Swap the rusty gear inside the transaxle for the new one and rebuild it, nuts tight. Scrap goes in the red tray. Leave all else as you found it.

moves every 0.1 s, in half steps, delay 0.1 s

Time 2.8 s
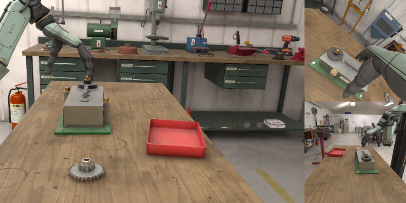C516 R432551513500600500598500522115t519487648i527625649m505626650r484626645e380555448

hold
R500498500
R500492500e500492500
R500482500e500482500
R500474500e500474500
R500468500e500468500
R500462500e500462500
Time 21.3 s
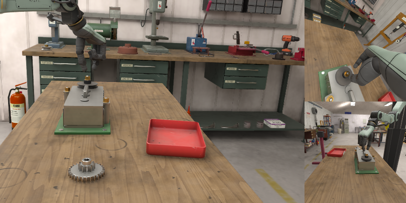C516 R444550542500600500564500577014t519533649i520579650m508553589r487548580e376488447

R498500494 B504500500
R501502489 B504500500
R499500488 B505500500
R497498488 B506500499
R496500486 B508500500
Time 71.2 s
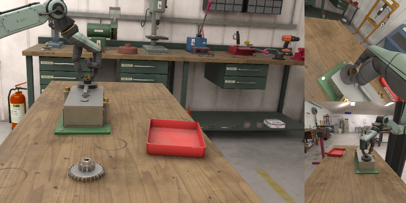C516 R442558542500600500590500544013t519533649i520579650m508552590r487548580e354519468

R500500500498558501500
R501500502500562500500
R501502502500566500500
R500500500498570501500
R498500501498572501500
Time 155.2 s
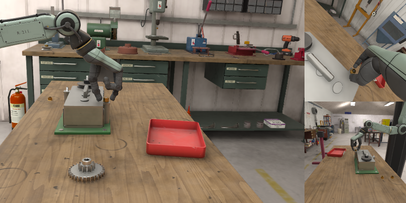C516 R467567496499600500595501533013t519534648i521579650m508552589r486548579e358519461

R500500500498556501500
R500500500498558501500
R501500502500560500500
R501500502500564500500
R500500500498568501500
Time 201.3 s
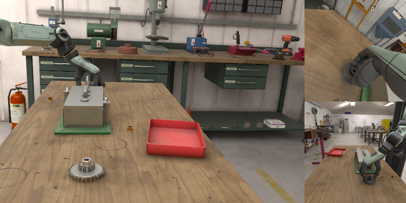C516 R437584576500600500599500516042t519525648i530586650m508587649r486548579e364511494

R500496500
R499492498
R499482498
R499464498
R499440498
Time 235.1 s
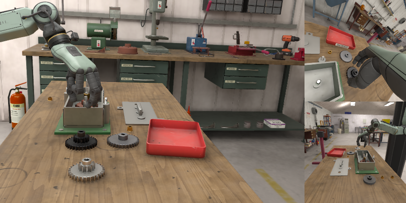C516 R453563473500600500584500446054t520520648i531592650m508593650r487549579e345520458

R485496606501488502500
R486498608502490501500
R484502608502490501500
R485502606502488499500
R485504604502488499500
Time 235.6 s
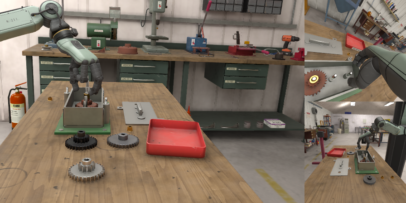C516 R449562501500600499589500455054t520520648i531592650m508593650r487549579e350520463

R485506597502490501500
R488508584501492502500
R492510562501492502500
R494510539502494501500
R496508518
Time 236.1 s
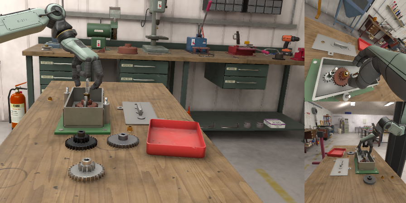C516 R445564525500600499593500463054t520520648i531592650m508593650r487549579e356518472

R500504506
R501500502
hold
hold
R500508500t500503500i500496500m500497500
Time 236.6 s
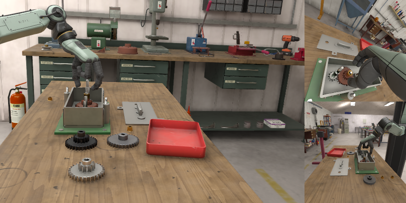C516 R444565528500600500593500464054t520520648i531592650m508593650r487549579e356518473

R499518498t500506500i500494500m500493500
R499530498t500509500m500490500
R500534500t500503500i500494500m500495500
R500528500t500503500i500495500m500496500
R500518500t500502500
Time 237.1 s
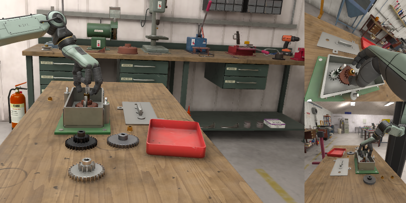C516 R444570528499600500593501464039t520527648i531586650m508584650r487549579e356518472

R500510500t500503500
Ri500498500m500498500
Rt500510498i499494498m499494498r500500498
Rt499501500i500501500m500501500r500500501
Ri500499500m500500501r500500501
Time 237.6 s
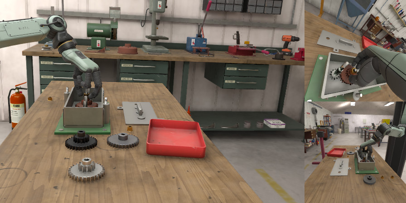C516 R444573528500600500593500464030t520531648i531580650m508580649r487549579e356518472

Rt500499501i500498501m500498501
Rt500503500
Rt500504500i500495500m500495500
Rt500504500i500495500m500495500
Rt500503500i500495500m500495500
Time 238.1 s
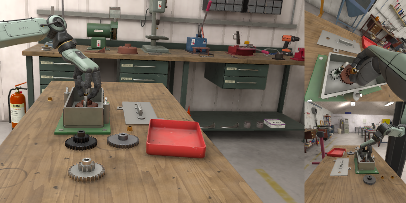C516 R444573528500600500593500464024t520534648i530576650m508577650r487549580e355518472

Rt500503500i500495500m500495500
Rt500503500i500494500m500495500
Rt500499500i500499500m500495500
Rt500503499i500498499m500499499r500500499
Rt501507498i499497498m500498498r500500497
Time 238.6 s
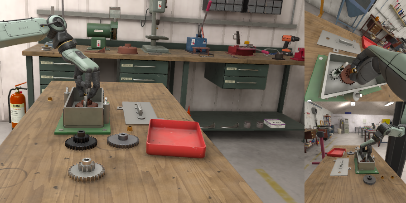C516 R445573528500600500593500464016t520536649i531571651m508571651r487549580e356518472

Rt501509498i499495498m500498498r500500496
R498498501t500506499i499497499
R500492500t500506499i500496499m500497499r500500497
R500486500r500500497
R500478500r500500497
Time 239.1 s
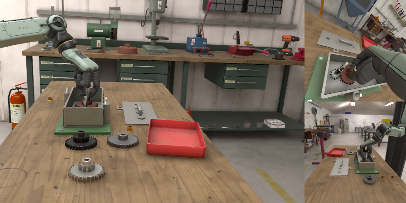C516 R444572528500600500593500464014t520538648i531571650m508571650r487549576e355518472

R500474500t501507499i499496499r500501497
R500474500t501507498m500496498r500501497
R500478500t501508498i499495499m500495498r500501497
Rt501509497i499494498r500501497
R500496500t501510497m499495498r500501497
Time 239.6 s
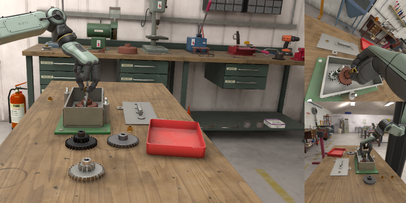C516 R444566528500600500593500464014t520538648i531571650m508571650r487550571e356518472

Rr500501498
Rr500501499
hold
R498490501
R495476504
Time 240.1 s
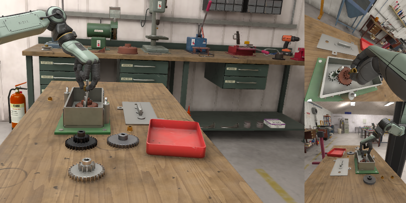C516 R444566528500600500593500464013t520538648i531570650m508570650r487551568e356518472

R484456511
R468444521
R443450536
R422464550
R412484557
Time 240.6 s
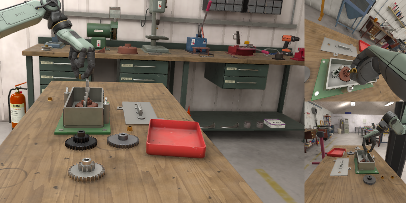C516 R437555532500600500593500464013t520538648i531570650m508570650r487551568e355518474

R409504560
R415532554
R426556547
R443580536
R461594525
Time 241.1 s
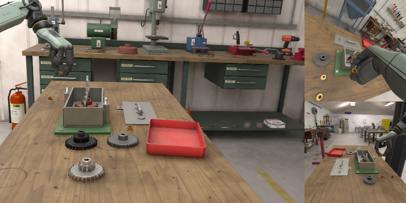C516 R414559547500600500593500464013t520538648i531570650m508570650r487551568e350518476

R477596515
R488590508
R493570504
R496548501
R500530500
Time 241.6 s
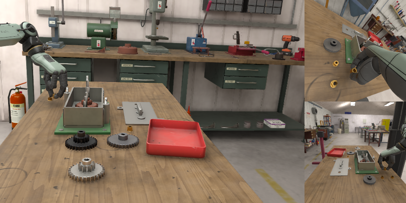C516 R408583551500600499593500464013t520538648i531570650m508570650r487551568e349518477

R499520498
R499510498
hold
hold
hold
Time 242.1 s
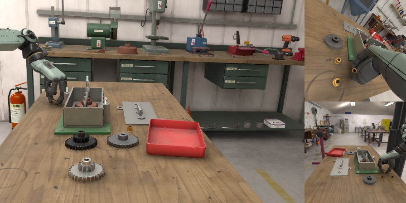C516 R408588551500600500593500464013t520538648i531570650m508570650r487551568e349518477

hold
Rt501505499i499497499m500498499
Rt499500500i500499500m500499500
Rt500499500i500501500m500501500
hold
Rt500499500i500501500m500501500
Ri500501500m500502500
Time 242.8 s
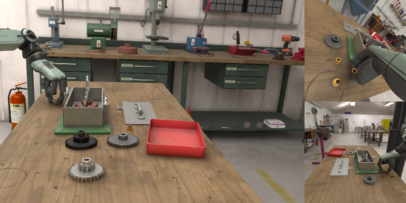C516 R408588550500600500593500464017t519536648i531571650m508572650r487551568e349518477

Rt500495500i500506500m500506500r500500501
Rt500492500i500510500m500510500r500498505
Rt500494500r500499506
Rt500498500r500499506
Rr500499506
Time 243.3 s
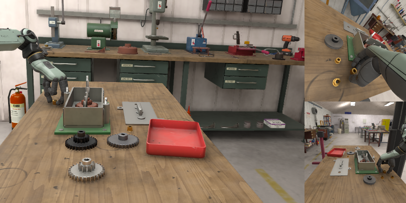C516 R408588550500600500593500464033t519529649i531580650m508581650r487550572e349518477

Rr500499505
R500498500r500499504
hold
R500494500
R500484500
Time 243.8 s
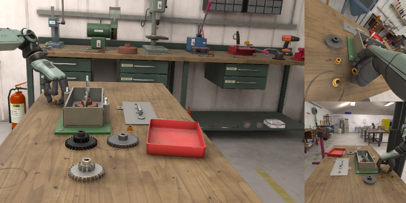C516 R408587551500600500593500464034t519529648i531582650m508582650r487549579e349518477

R500468500
R500450500500502500500
R502432499500506500500
R504416499500508500500
R512408492500510500500
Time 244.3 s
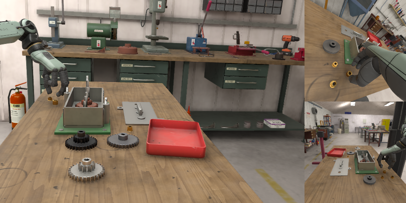C516 R408576550500600500593500462034t519530648i531582650m508582650r487548579e349518477

R528412482498514501500
R550430470498514501500
R569454456498514501500
R580474449498514501500
R585490446499512498500
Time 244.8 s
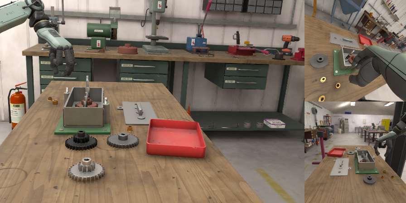C516 R418556544499600500588501452034t519530648i531582650m508582650r487548579e352517480

R585504446499512498500
R581514447499512498500
R571524456499512498500
R551538467499510498500
R530542479499508498500
